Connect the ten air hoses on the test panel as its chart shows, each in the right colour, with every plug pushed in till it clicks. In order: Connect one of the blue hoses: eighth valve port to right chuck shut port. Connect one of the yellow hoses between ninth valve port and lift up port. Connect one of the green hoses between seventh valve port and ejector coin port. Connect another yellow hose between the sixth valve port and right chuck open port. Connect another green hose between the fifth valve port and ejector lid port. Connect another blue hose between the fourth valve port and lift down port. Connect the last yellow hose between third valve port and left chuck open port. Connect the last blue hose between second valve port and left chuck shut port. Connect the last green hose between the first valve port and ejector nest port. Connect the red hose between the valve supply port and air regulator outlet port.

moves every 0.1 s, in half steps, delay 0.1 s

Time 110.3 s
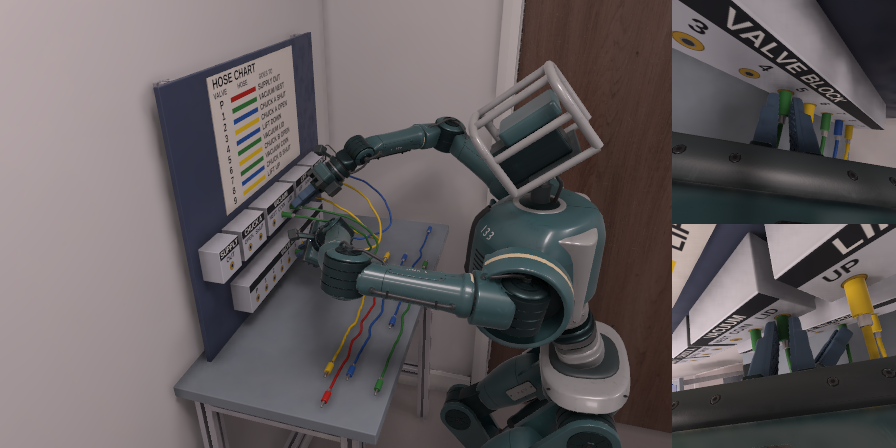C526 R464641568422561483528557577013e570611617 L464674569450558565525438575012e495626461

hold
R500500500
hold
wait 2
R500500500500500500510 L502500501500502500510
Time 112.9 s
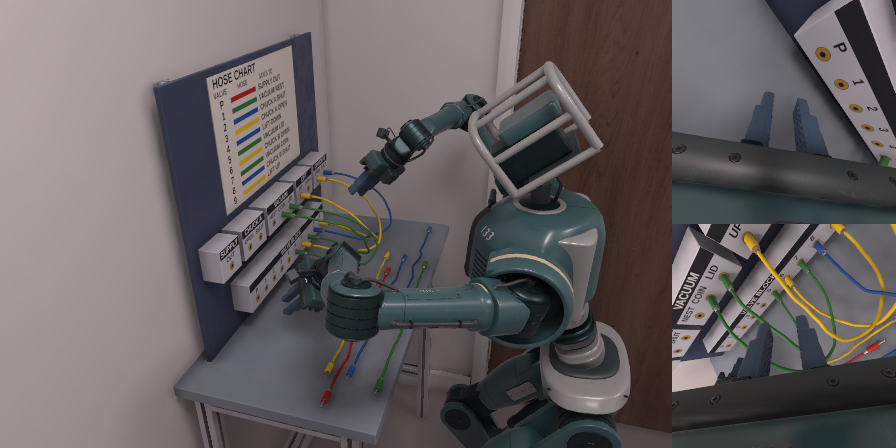C526 R507635569437574525570539560027e586595616 L461678508435573522479456587022e498619424

R573546513511534485500e494474480 L540512434482462492500e500482509
R570548515509534484500 L541512437484462491500e501482513
R567552516510536482500 L545512441484464493500
R562558518510536482500 L547512444484464493500
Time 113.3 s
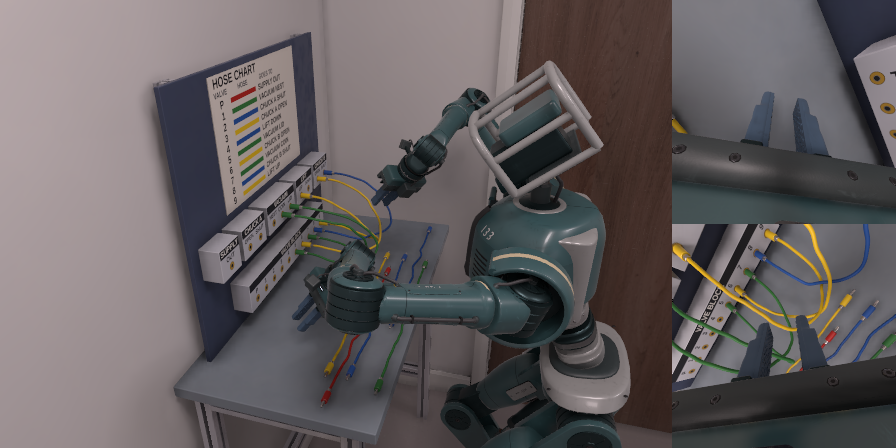C526 R522645572455577544587526543027e584591612 L469681494437578496454468583022e499617425

R557562521509534484500 L548510447484464493500
R553566523508532486500 L549510449484464491500
R546570525508530486500 L549510454482464490500
R539574526508530486500e458514486 L548508456482464492500
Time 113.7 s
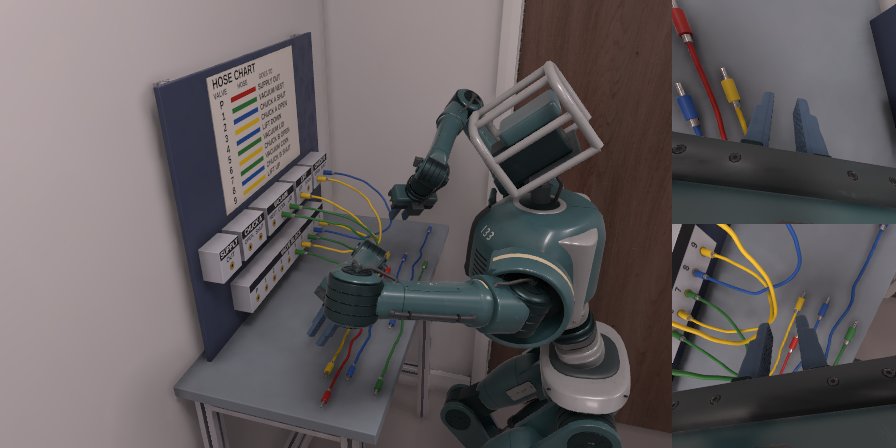C526 R533659577475578558597514522027e577592610 L479683483447579471432480571022e498616429

R531576529508528486500e459520489 L546508459484464493500e498484530
R526578531507526488500e459530495 L546508461484464493500e501476533
R516576533507522490500 L541504466484464493500e502476536
R510574533506520492500 L538504469484464493500e502478531
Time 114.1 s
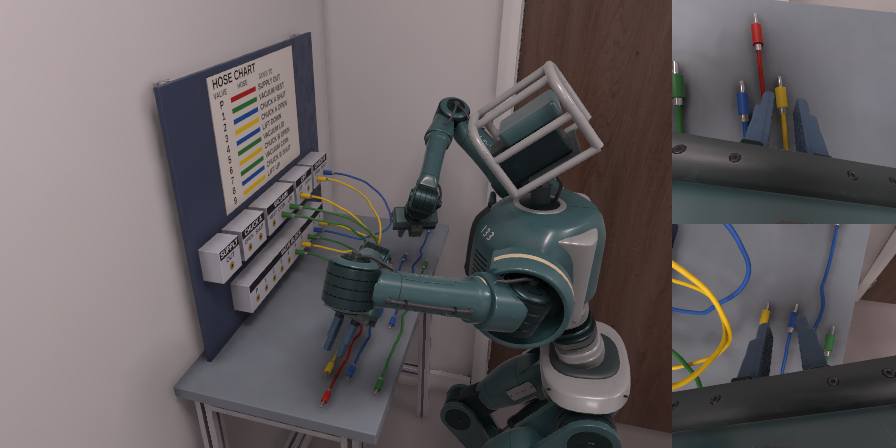C526 R539675584494575566600505503027e569598608 L489685474461577449415492553022e497613435

R499566532505518493500 L533504475485466494500e499490526
R489556530505514493500 L529504480486470492500e498494523
R489536519502508496500 L516502488492480494500e500494515
L507500494496492498500
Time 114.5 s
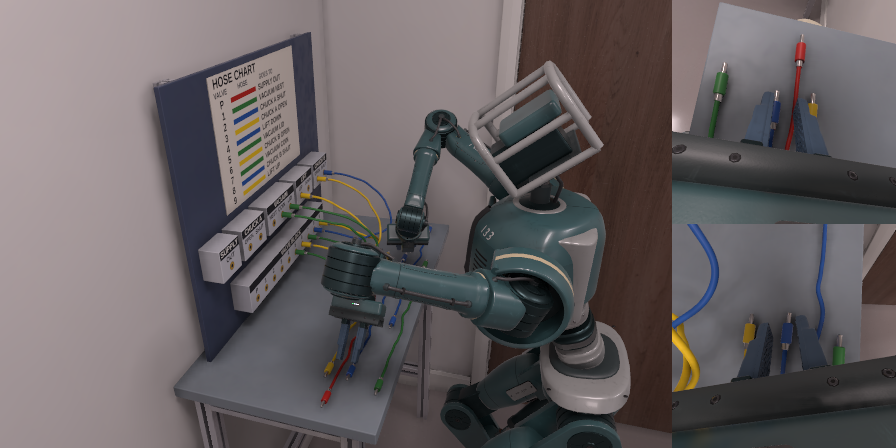C526 R538687590505573568600500493027e563605609 L495685470477573436406500533022e498611440

R500502500500500500500
R500500500500500500500
L499500502500500500497
R499512497 L502514505
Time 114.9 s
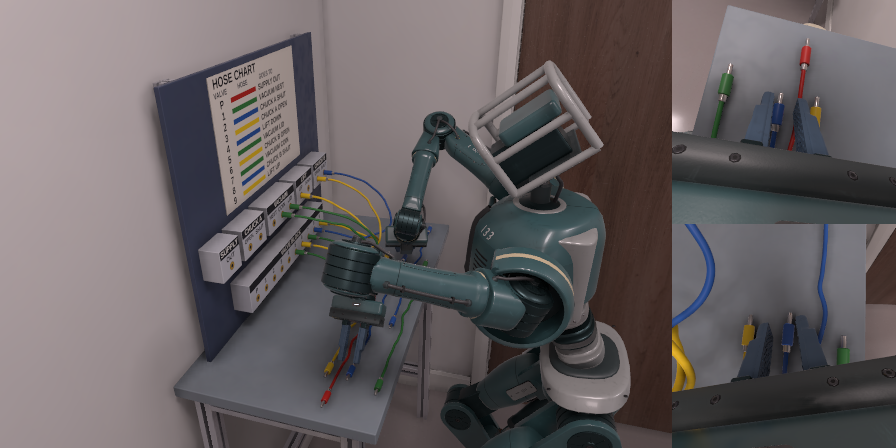C526 R538687590505573568600500492027e563606609 L495685470477573435406500533019e498611440

R498528495500498500500 L508530508
R498534495 L508538508
R499530497 L505534504
R500518500 L502522501
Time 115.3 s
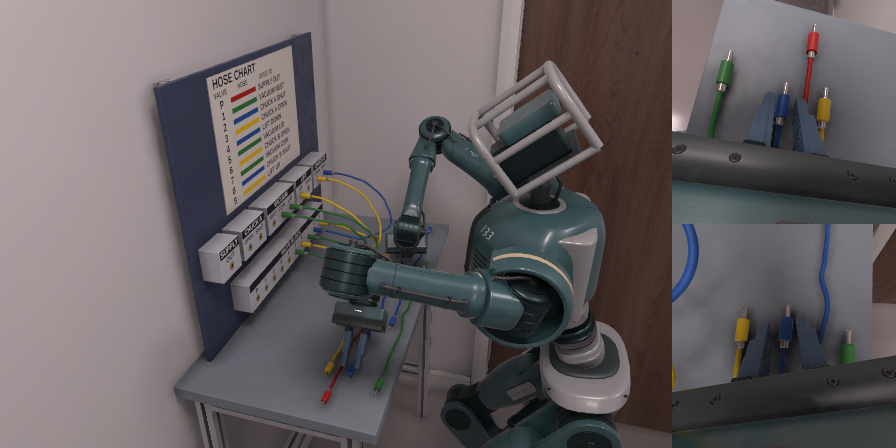C526 R538693589505573568600500493027e560609608 L496692471477573435406500533019e496615443

R500508500 L500510500502498501500
hold
R500500500500500500474 L500502500501500498481
hold
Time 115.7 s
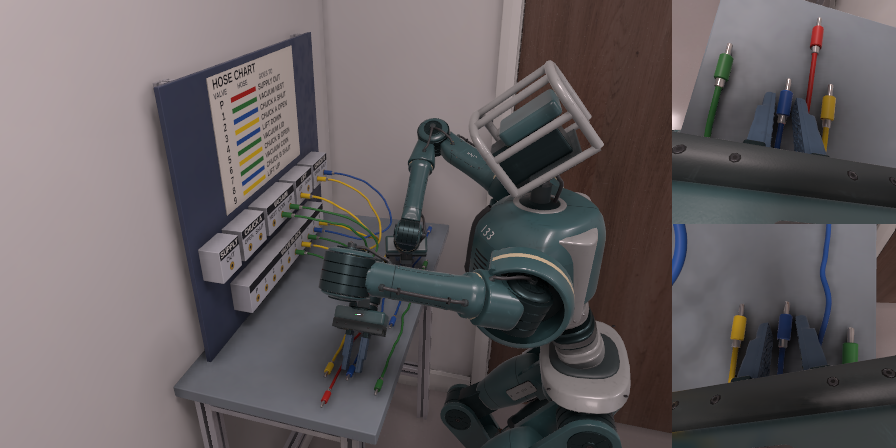C526 R538694589505573568600500493022e559610608 L496693471477573435406500533014e496615443

L500502500
hold
hold
hold
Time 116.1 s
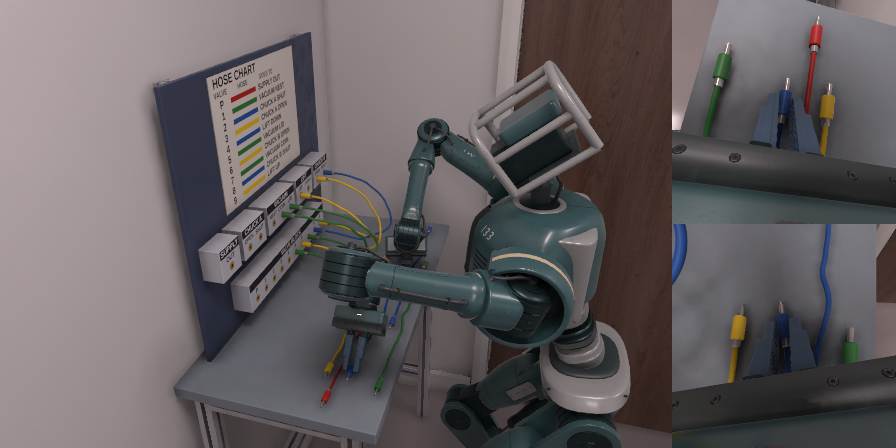C526 R538694589504573568600500493013e559610608 L496693471477573435406500533012e496615443

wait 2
R503480499 L503482499
R505456498 L505458498
R509436495 L508434497e517452486
R511426494 L510426498500502500500e526432490
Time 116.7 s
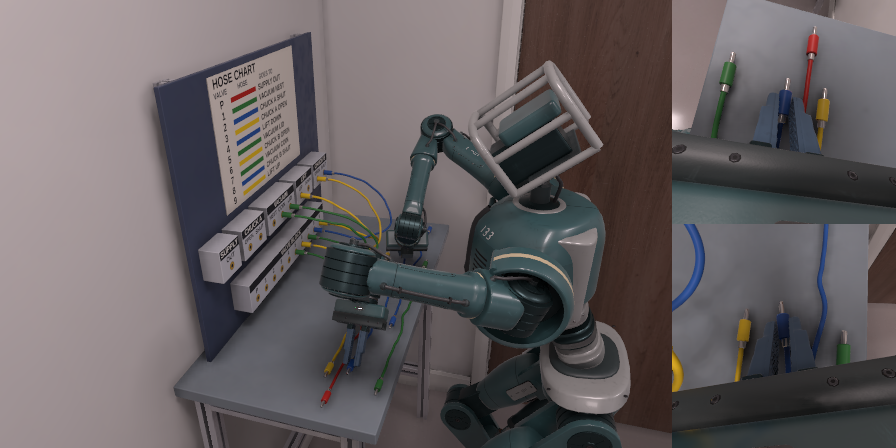C526 R539686588504573568600500493013e563605609 L497685471478573436406500533012e498610441

R513420495500494500500 L505432504504510502500e529436489
R514418493500488500500 L497444512508522506500
R508420492500484500500 L487456519512530507500
R499426493500482500500e543462501 L481464524515534506500
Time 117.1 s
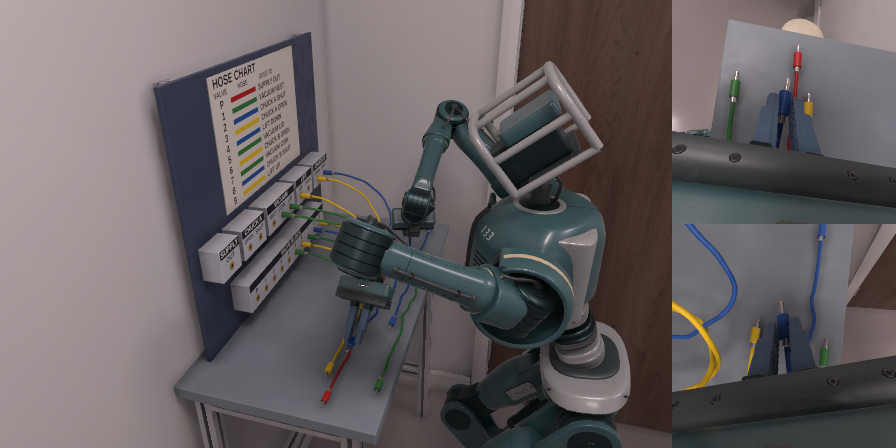C526 R541669587499574568600501501013e573597610 L497673473466576444411495546012e503599437

R491434496500478500500e545460498 L476472531516534507500
R485438495500474500500e549456493 L472478534516534507500
R477442497499470502500e549468498 L469486536515534506500
R472446499499470502500e542484508 L466490542515536506500
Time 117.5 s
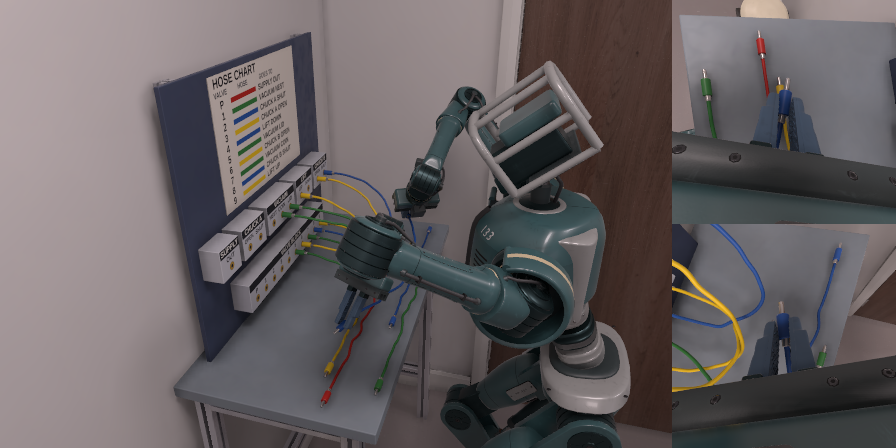C526 R537654586484574565597502523013e583588609 L490668481449579467429483568012e505597432

R467450501499468502500 L463494545516536509500
R463454499499466502500 L462498547516534509500e493522475
R459458499499466502500 L461502548516536507500
R455460502498466504500 L460504550516536507500
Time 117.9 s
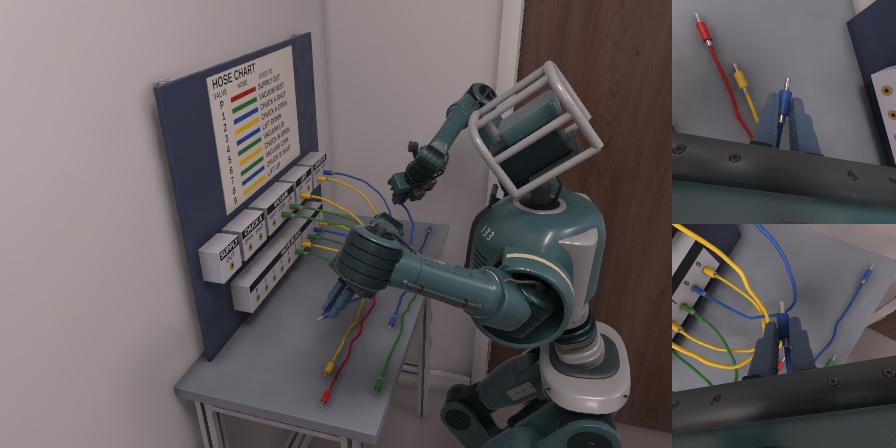C526 R530645586469574560590503543013e590589613 L483667490440579487447472580012e504601427

R451464502498466504500 L461504553516536507500
R448466503498464504500 L462506557516536507500
R446470503499464502500 L463506560516536507500
R444474504499464502500 L464508561516534509500
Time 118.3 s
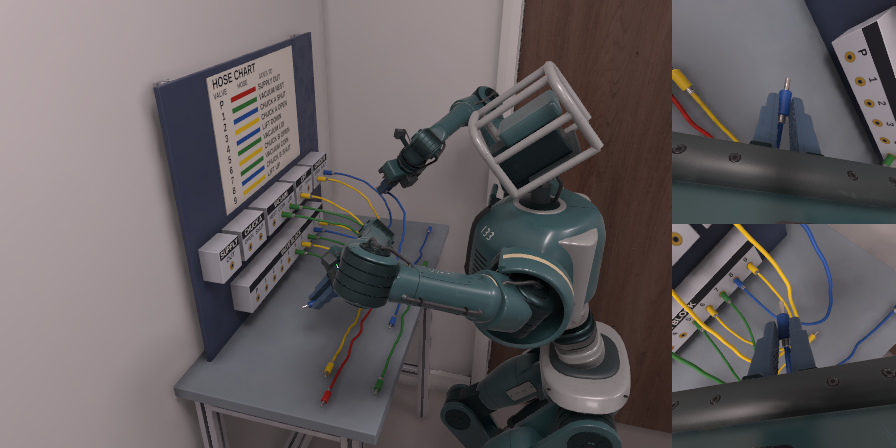C526 R519638587454574549576505565013e594593616 L475668502436576513471460587012e503606424

R441478505499466502500 L466508563516534509500
R440482507498468504500 L469510565515536506500
R440486507498468504500 L474508569516536507500e490522502
R440490507499470502500 L479508574516536507500
